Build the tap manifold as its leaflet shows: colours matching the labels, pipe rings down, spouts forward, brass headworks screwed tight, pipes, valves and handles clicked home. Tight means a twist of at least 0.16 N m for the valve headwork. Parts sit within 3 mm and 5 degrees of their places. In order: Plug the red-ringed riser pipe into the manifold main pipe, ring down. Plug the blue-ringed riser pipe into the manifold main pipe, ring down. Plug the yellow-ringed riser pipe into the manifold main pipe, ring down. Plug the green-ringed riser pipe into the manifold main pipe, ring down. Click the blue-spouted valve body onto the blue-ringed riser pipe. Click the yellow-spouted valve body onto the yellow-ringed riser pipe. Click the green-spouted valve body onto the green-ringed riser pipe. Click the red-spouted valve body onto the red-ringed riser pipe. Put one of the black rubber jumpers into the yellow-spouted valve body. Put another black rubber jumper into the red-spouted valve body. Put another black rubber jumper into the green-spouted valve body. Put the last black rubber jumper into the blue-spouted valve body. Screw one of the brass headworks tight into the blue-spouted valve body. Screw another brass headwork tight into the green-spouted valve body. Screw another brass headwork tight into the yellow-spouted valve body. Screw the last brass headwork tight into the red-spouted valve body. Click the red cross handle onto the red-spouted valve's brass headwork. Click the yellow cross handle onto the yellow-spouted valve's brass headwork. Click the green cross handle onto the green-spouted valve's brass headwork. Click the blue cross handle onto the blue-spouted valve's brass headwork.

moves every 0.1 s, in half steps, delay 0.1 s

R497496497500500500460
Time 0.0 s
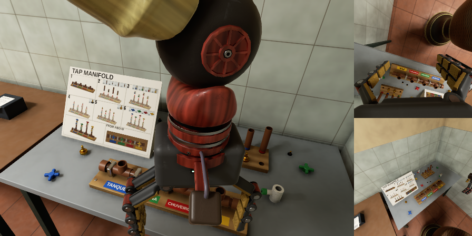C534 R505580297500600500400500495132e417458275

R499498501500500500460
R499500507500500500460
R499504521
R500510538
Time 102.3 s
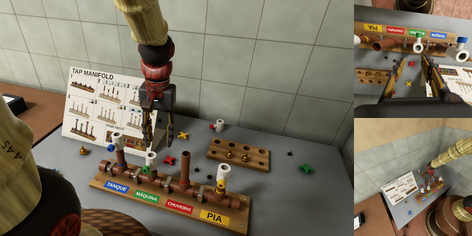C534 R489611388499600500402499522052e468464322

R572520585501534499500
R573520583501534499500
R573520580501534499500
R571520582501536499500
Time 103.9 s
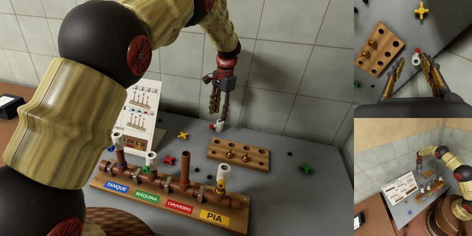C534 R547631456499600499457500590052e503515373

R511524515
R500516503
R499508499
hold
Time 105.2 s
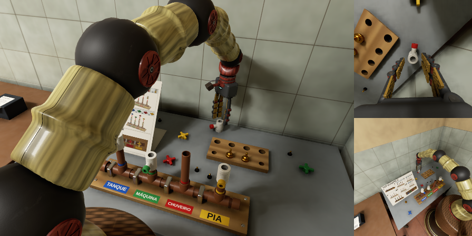C534 R549642458500600500457500590051e505524376

R499518499
R497506497
R497498497
hold
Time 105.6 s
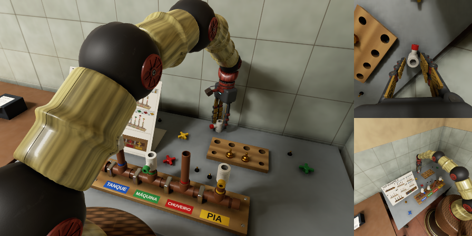C534 R549646458500600500457500590045e505526376

R499494499500500500460
R499496499500500500460
R499496499500500500460
hold
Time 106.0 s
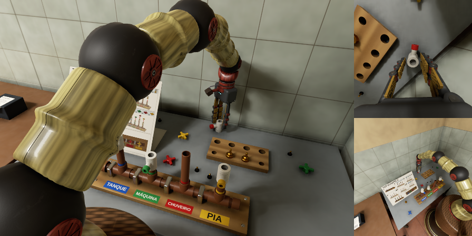C534 R549645459500600500457500590044e505526376

R498494496501500499460
R498496496501500499462
hold
hold
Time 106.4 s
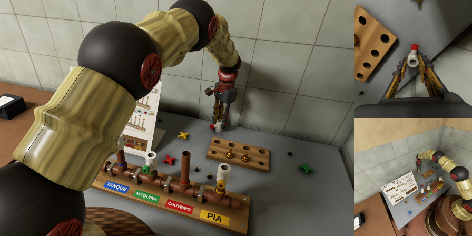C534 R549645458500600500457500590032e505526376

hold
hold
hold
R497496497
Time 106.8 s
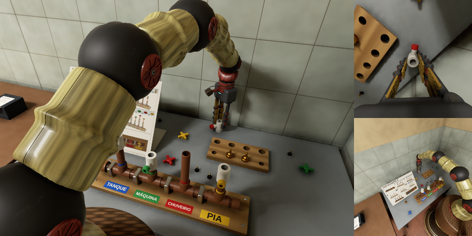C534 R549645459500600500457500590031e505526376

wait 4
R496494496
hold
hold
hold
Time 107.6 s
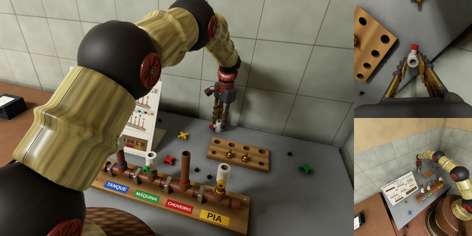C534 R548645458500600500457500590031e505525376

R497492497
R497486497
R494472489500498500500
R486460477500496500500
R477448457500492500500
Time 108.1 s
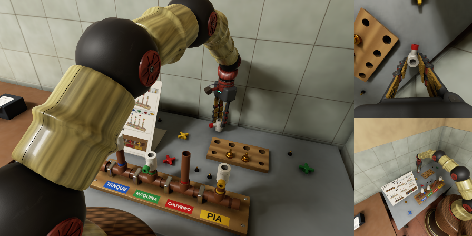C534 R547641457500600500456500590031e504520374

R468444438499486501500
R461440424499476501500
R455442416499470501500
R454442411499468501500
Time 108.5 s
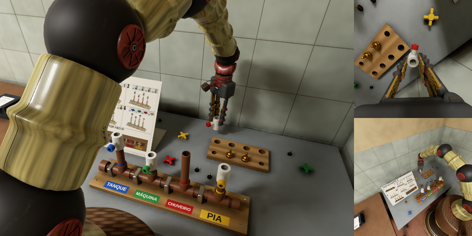C534 R540630442500600501443499582031e499502364

R454444411497466500500
R454444411497466500500
R454444411497466500500
R454442411499468501500
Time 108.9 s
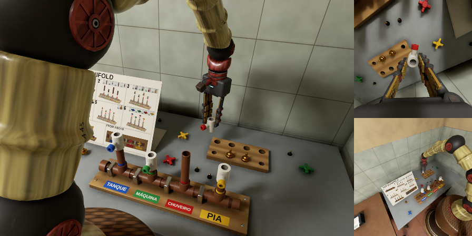C534 R531619424501600501425500566031e491485350

R452442410497468503500
R452444410496468502500
R455444410497466500500
R454444411499466501500
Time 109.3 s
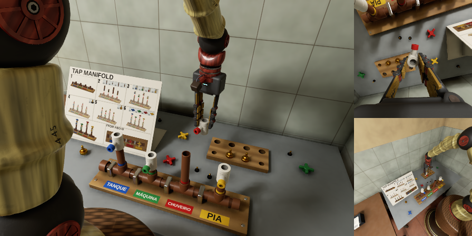C534 R521608406501600501412500547031e483471334

R454442411499466501500
R454444411497468500500
R455446410497468500500
R455448413496470502500
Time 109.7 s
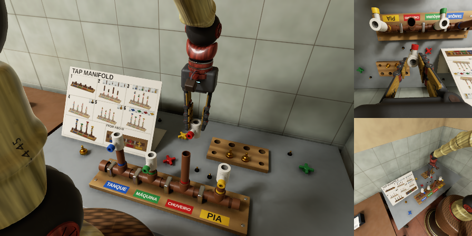C534 R512598388501600501403501525031e473461316

R457450417497474503500
R462458427499484501500
R469472436499492501500
R480494460
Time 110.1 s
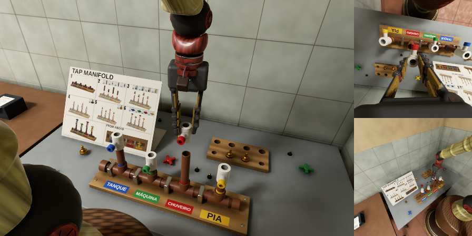C534 R504590373500600501401500512031e464456300

R492512482
R498518496
R501512499
hold
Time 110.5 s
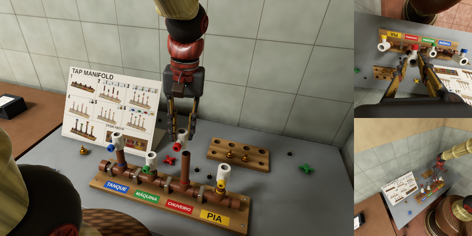C534 R503593371500600500401500512031e464457300

hold
hold
hold
hold
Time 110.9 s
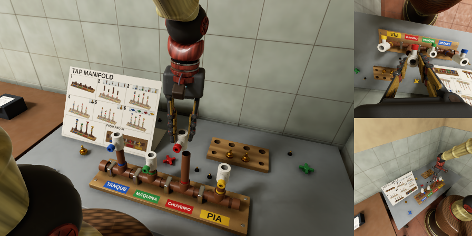C534 R503593370500600500401500512031e464457300

hold
R501498499
R501498499
hold
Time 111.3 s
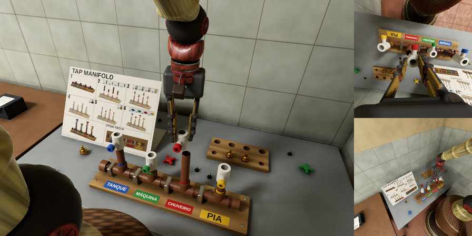C534 R503593371500600500401500512031e465457300

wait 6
R501498496
R505500494
R507502493
R508502491
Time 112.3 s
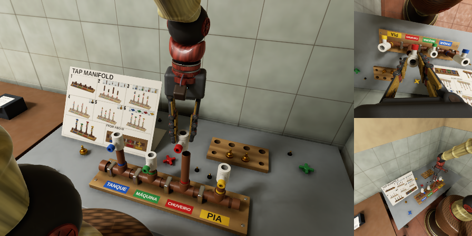C534 R504594370500600500401500512031e465457301

R508502491
R508502491
R508502491
R505504491
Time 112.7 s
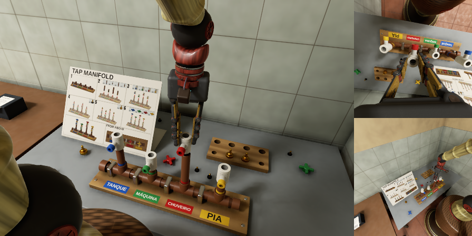C534 R506595369500600500401500512031e465457301

R503506494
R501508496
R500508497
R500508497
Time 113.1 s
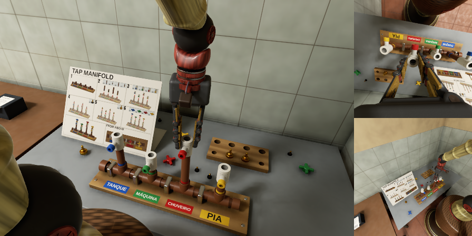C534 R507597368500600500401500512031e466458302

R499508499
R499510499
R499510499
R500510497
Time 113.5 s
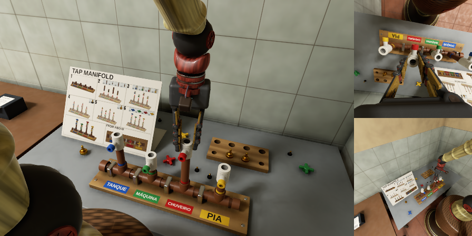C534 R506599368500600500401500512031e467458303

R500508497
R500508497
R499508499
R499510499
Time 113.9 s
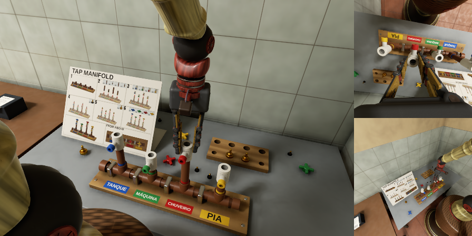C534 R507601368500600500401500512031e468459304

R499516499
R500518497
hold
hold
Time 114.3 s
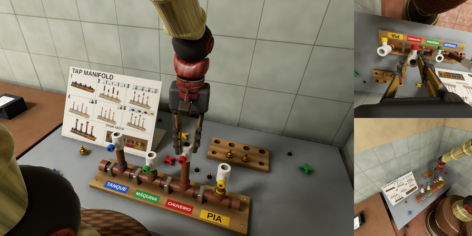C534 R507601368500600500401500512031e468459305

R500506497
R500496497
R500494497
hold
hold
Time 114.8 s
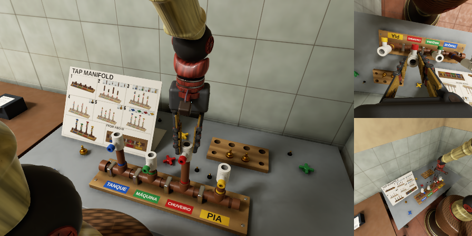C534 R507601368500600500401500512031e468459304

R499496499500498500514
hold
R499498499
hold
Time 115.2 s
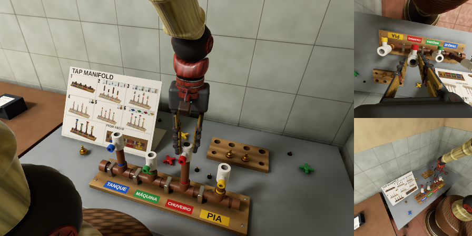C534 R506601368500600500401500512036e468459304

hold
hold
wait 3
R500492497
R500484497
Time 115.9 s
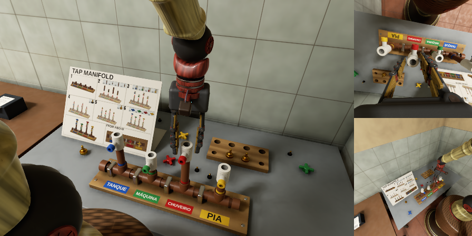C534 R506601368500600500401500511045e468459304

R500466497
R503450500500500500476
R517436508
R538436518
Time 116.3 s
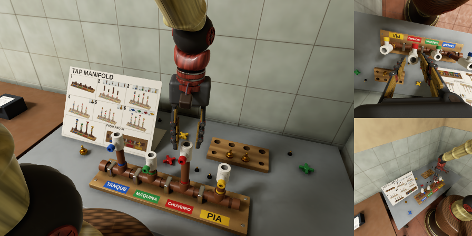C534 R507594368500600500401500511045e465457300

R565466530
R587500542
R595530547500502500500
R595542547
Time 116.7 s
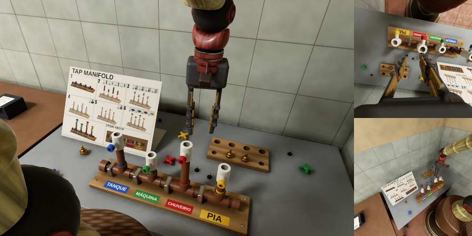C534 R521589375499600500401499511032e474459309

R594546543
R592546541
R592548541
R591550543
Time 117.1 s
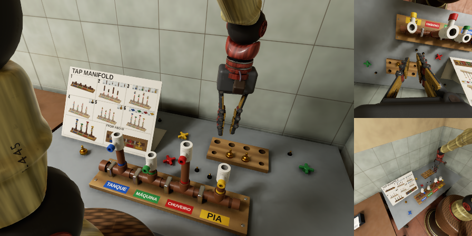C534 R541599385499600499401499512021e489468323

R591548546
R592548544
R591548543
R591548543
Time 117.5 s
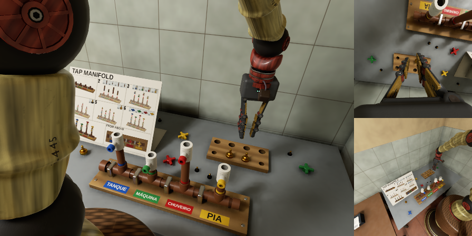C534 R560609395499600499401499512021e504480335

R591546546
R591548546
R592550544
R591550543
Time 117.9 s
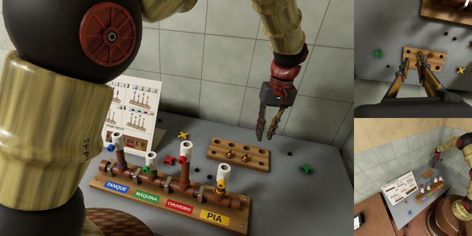C534 R579619405499600499401499512021e518496344

R591548543
R591548543
R588548543
R584550542
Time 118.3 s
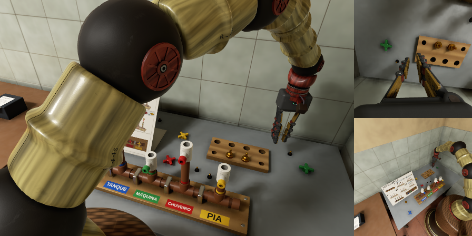C534 R598630414499600499401499512021e531516352

R575548536
R562544530
R538536518
R516530506
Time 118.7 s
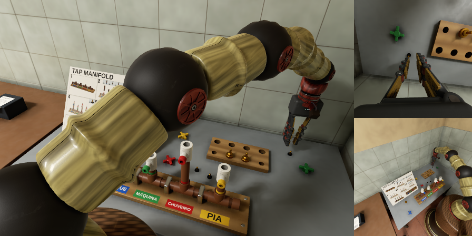C534 R613639422499600499401499512021e538539356

R503520500
R497510497
R497502497
hold
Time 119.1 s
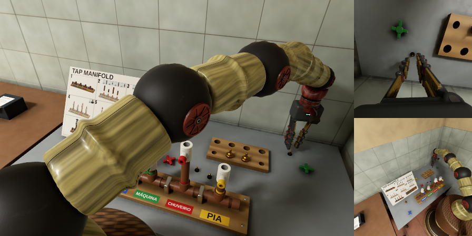C534 R615644422500600500401500512021e539542356

hold
hold
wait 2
R494494495
R494492495
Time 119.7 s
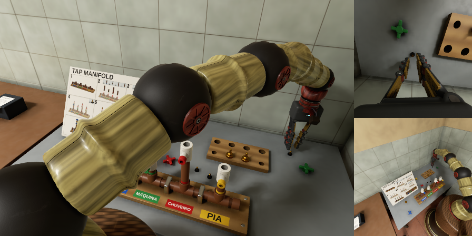C534 R614644422500600500401500512021e539541356

hold
hold
R496498496
hold
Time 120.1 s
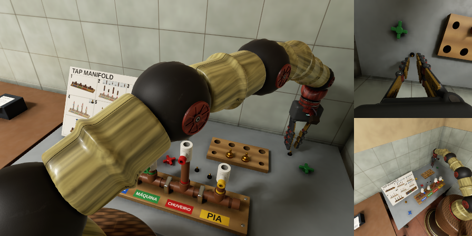C534 R614644422500600500401500512021e539540356

hold
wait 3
R497502497
R500508497
R500520497
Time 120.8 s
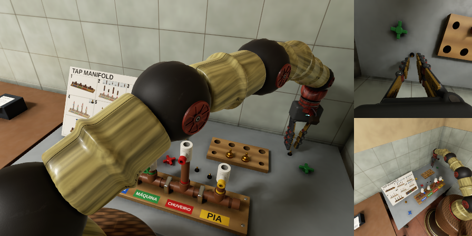C534 R614644422500600500401500512021e539542356

R501524496
R498522496
R498512496
R497500497
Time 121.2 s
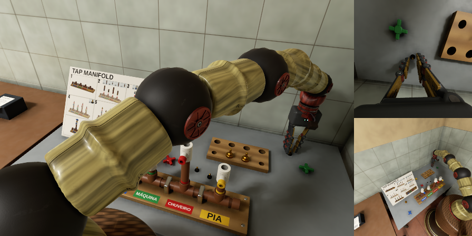C534 R615650422500600500401500512021e539546356

hold
hold
R497496497500500500478
hold
